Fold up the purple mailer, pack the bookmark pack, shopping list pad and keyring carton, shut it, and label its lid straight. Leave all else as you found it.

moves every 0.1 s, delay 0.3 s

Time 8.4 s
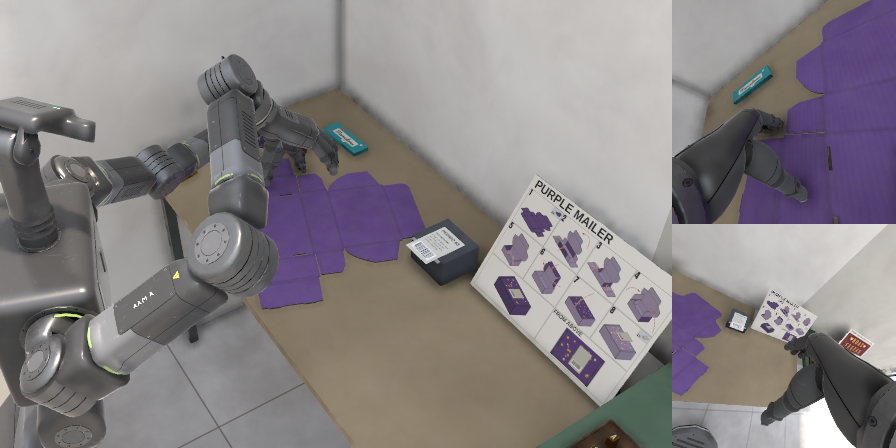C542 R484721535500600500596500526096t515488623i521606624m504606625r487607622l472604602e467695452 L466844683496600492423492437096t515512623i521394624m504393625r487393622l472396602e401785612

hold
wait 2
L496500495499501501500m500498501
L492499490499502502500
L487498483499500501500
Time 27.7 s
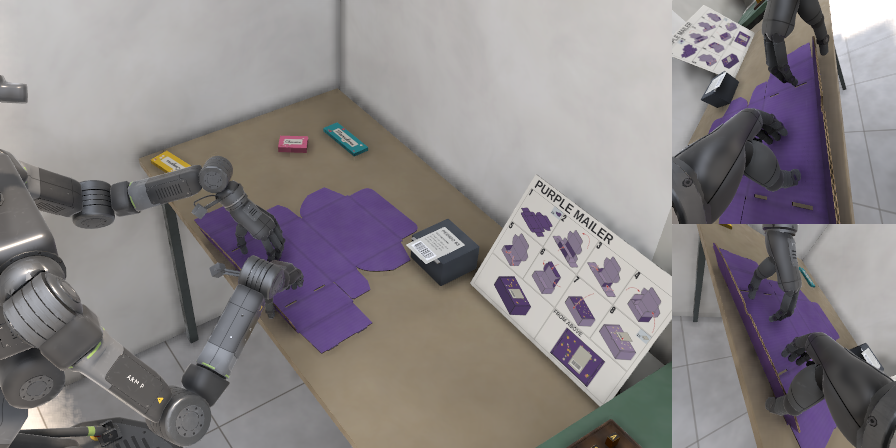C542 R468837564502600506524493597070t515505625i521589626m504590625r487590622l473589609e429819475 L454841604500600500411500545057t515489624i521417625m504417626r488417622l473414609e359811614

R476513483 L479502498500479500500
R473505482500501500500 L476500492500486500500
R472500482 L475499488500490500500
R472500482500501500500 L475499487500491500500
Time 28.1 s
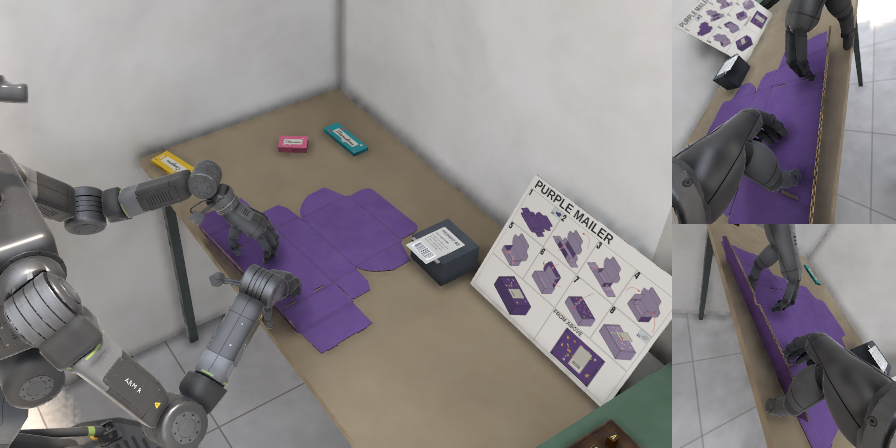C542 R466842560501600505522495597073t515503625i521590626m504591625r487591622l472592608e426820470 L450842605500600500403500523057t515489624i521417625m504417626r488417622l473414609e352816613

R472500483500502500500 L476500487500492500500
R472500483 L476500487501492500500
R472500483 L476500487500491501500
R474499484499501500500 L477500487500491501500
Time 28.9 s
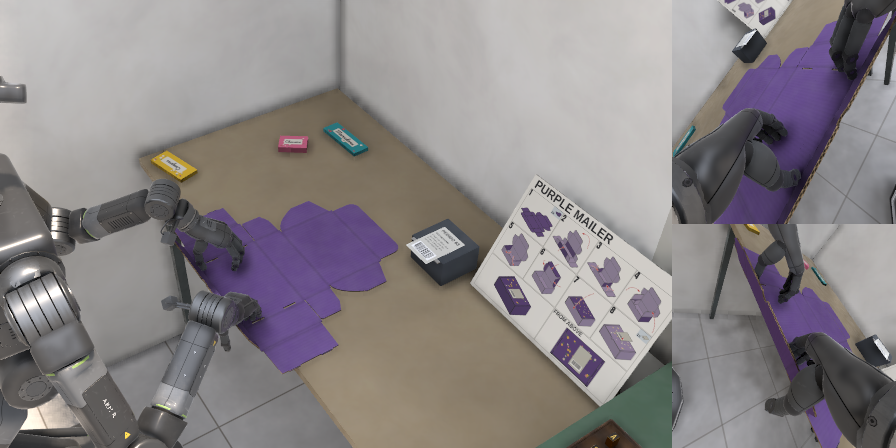C542 R444843546502600505525494597073t515503625i521591626m504591625r487591622l472592608e412823453 L431842596500600500400500493057t515489624i521417625m504417626r488417622l473414609e336825605

R506497505 L501508501
hold
hold
hold
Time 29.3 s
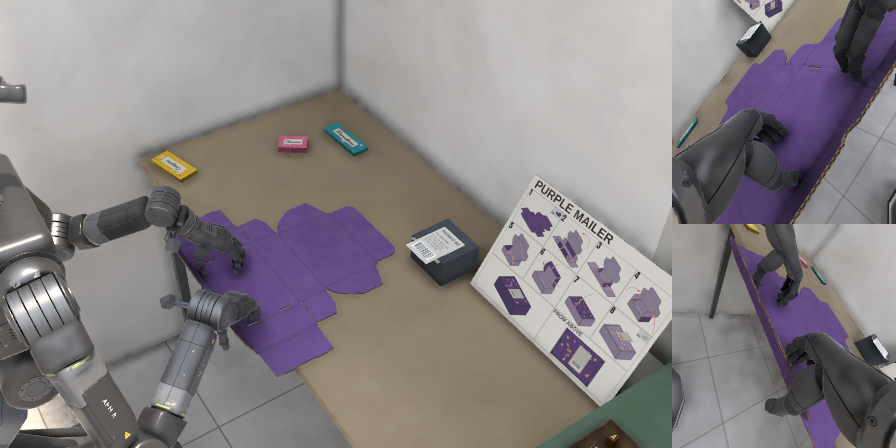C542 R445842547501600505526495596073t515503625i521591626m504591625r487591622l472592608e413823454 L433844594500600500401500486057t515489624i521417625m504418625r488417622l473414609e337826602

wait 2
R501500501 Lt501501501
R501501501
Lm500499501
hold
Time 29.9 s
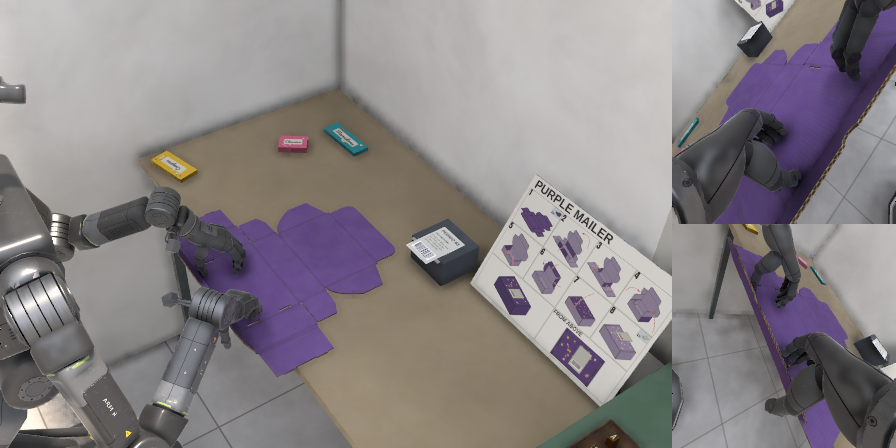C542 R446842547502600505526495596073t515503625i521591626m504591625r487591622l472592608e413823455 L433844594501600500401501486057t515489624i521417625m504417625r488417622l473414609e337826602

Lt501501500m500498501
hold
R502499498t500502500i500499500m500498500r500498500l500495501
R512497483502499500500t500505500i500496500m500495500r500495500l500493501
R524495465504498499500m500495500r500495500 Lt501502500
R531495453505497499500t500504500i500496500m500495500r500495500
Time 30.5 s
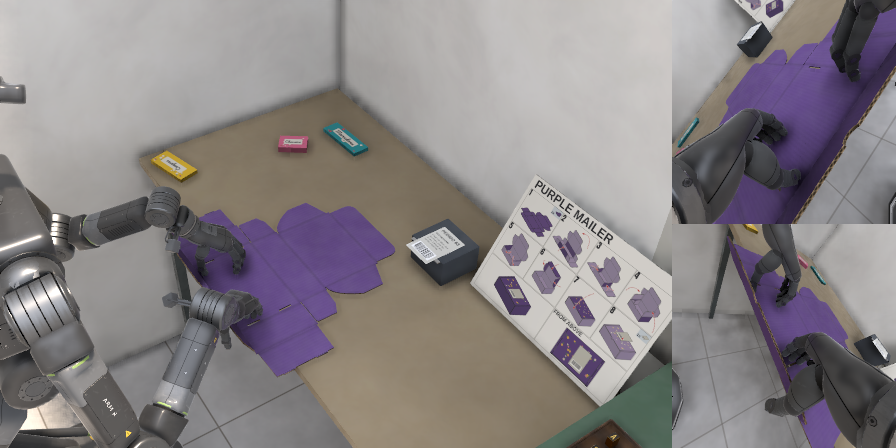C542 R446842547501600505526495597073t515503625i521591626m504591625r487591622l472592608e413823455 L433844594501600500401501486057t515489625i521417625m504418625r488417622l473414609e337826602

R530495451505497499500t500504500i500496500e497477455 Lm499498501
R518500453506499499500i500499500m500499500e483480457 Lt501502499
R503507457508501498500t501514499i500494499m500496499e467484459
R484515465510503497500t500501500i500499500m500499500e450490464 L498505501m500497501
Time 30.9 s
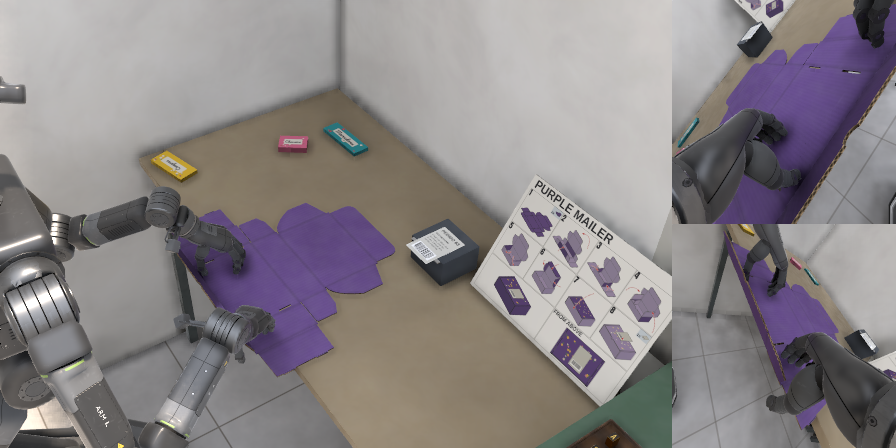C542 R454840536502600509523490597063t515508625i521587626m504585625r488585622l473585609e414818443 L433844594501600500401501486057t515489625i521417625m504418625r488417622l473414609e337826602

R471519474511505497500i500499500e439495473
R468518490510507497500
R472513508508508497500 Lm500497501
R480507524506508498500 Lt501500501
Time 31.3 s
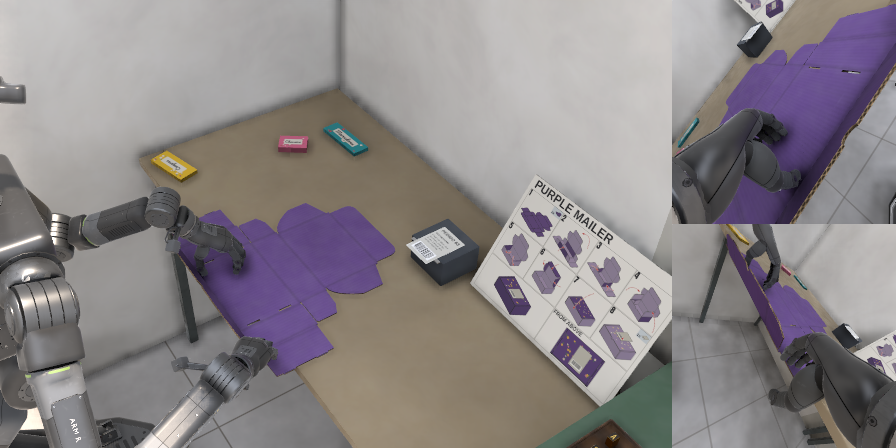C542 R455844517506597523524477594052t515515624i521582625m504582625r488584622l472585609e402811426 L433844594501600500401501486058t515490624i521417625m504418625r488417622l473414609e337826602

R488502532503506499500
R503495531498501501500
R517489526493495503500e538516526
R526486523490491503500e557509524
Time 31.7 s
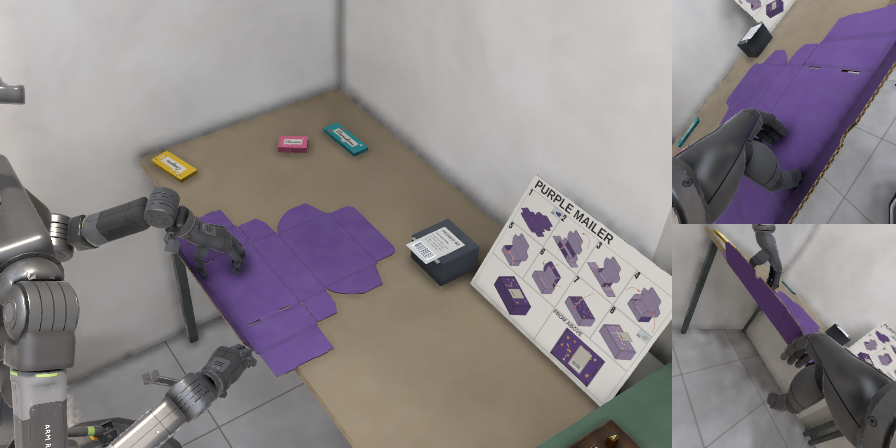C542 R445848519512594532532466588056t515511624i521583625m504583625r488584622l472585609e382814426 L432844594501600500401501486059t515490624i521417625m504416625r488417622l473414609e337826602

R527485522489488503500e563503524 Lt500501500
R522487520490483503500m500501500
R518488518492478501500 Lt499501500m501499501
R514489518494475501500 Lt498501500
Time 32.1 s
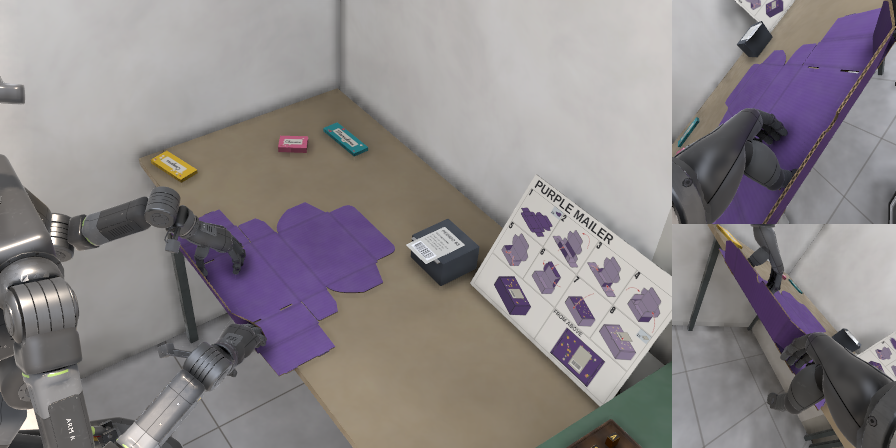C542 R451844531507597524527475593056t515511624i521583625m504582625r488584622l472585609e393821437 L432844594501600500401501486058t516489625i521417625m504416625r488417622l473414609e337826602

R511491519495474500500m500502500
R509492520496473500500
R506493522496473499500
R500493526494474498500 Lt497500500
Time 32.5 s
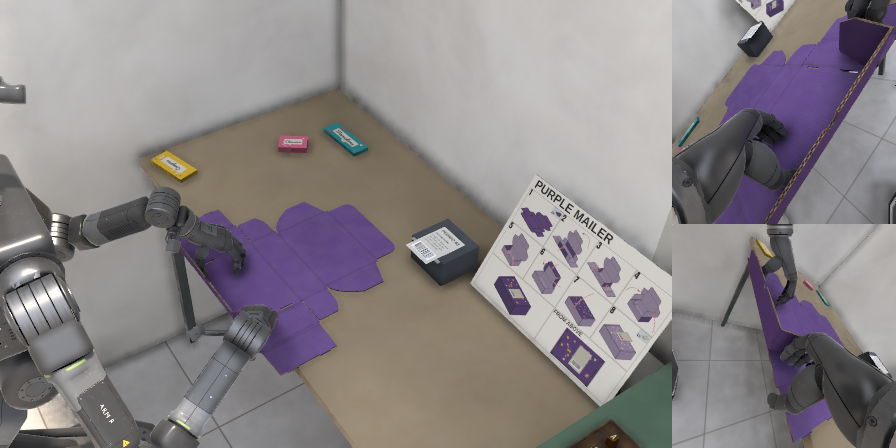C542 R457840538500599514497486599056t515511624i521583625m504582625r488584622l472585609e417817445 L433844594501600500401501485058t516489625i521417625m504417625r488417622l473414609e337826602

R494495528492476497500
R484498525493485497500
R475502519495496498500i500502500m500499500 Lt497500500
R468505511498505499500
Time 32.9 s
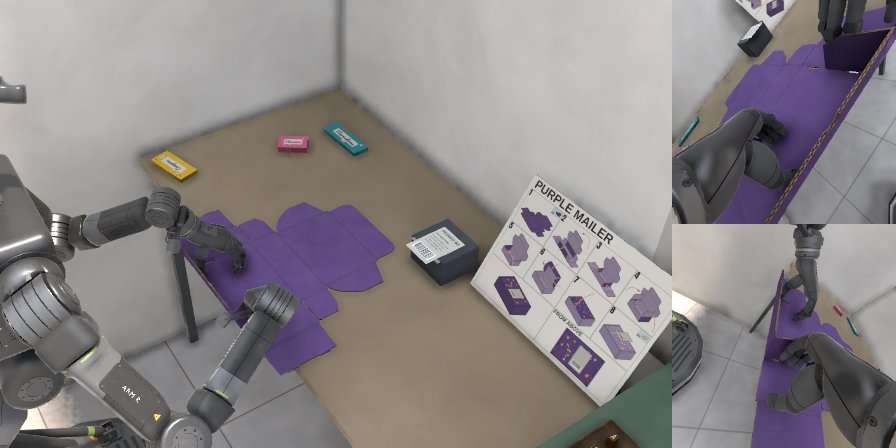C542 R459838547498600506461494592057t515511624i521582625m504584625r488584622l472585609e432813458 L433844594501600500401501485058t516490625i521417625m504417625r488417622l473414609e337826602

R468506507500509500500e481515497 Lt497499500
R478505503500507500500i501502500 Lt497499500m501498501
R491502502
R498500501i501502500
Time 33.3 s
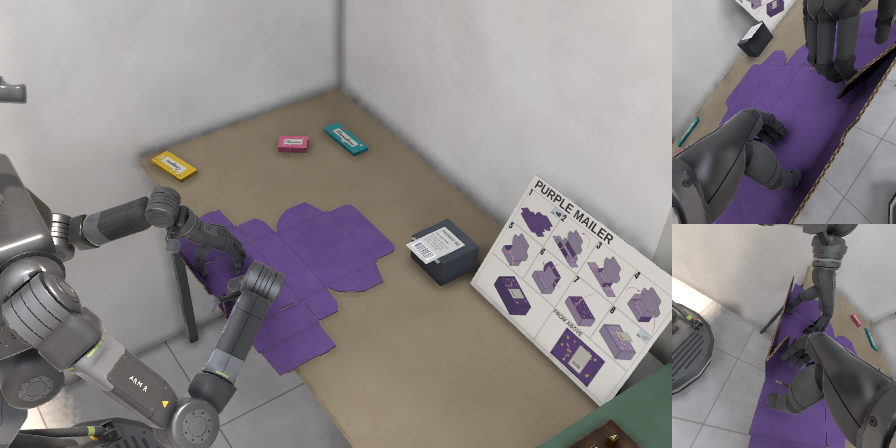C542 R451838553500600500455500589056t515511624i521582625m504583625r488584622l472585609e434813466 L433844594501600500401501485058t515490625i521417625m504417625r488417622l473414609e337826602

hold
hold
Lt499498499
R510497502501501501500i501502500 Lt500497499
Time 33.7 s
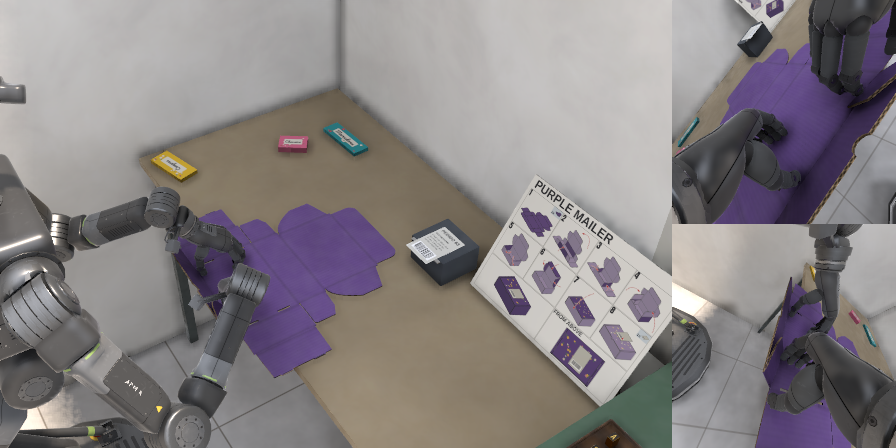C542 R445840554501600500461500592056t515511624i521582625m504583625r488584622l472585609e430816465 L432844594501600500401501486059t514491625i521417625m505418625r488417622l473414609e337826602

R528491505503504502500
R544485508504506502500 Lm499497501
R549484509505506501500
R547484507507506502500i500499500 Lt501499501m499497502
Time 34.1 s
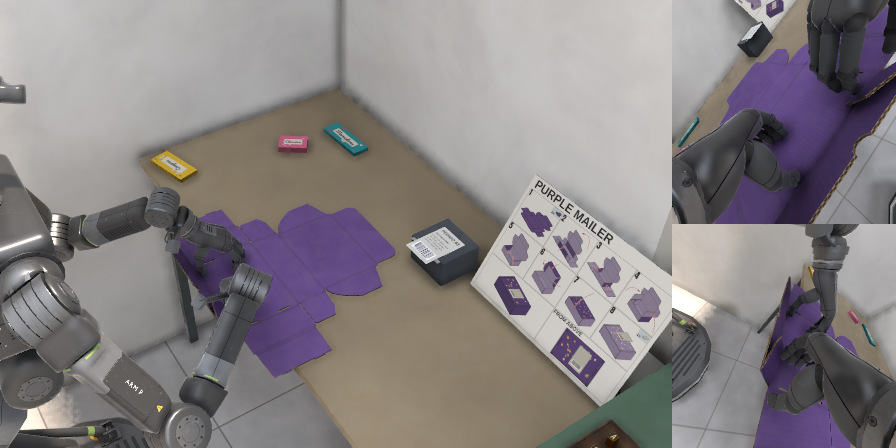C542 R446839554500600501461499592057t515511624i521583625m504583625r488584622l472585609e431816466 L432844594501600500401501486058t513490624i521417625m505418625r488417622l473414609e337826602

R542484503510507502500
R538484499513507503500i499499500 Lt502498501
R535486496515507503500
R534486495516507503500 L499506500501500499500t502499500m499496501
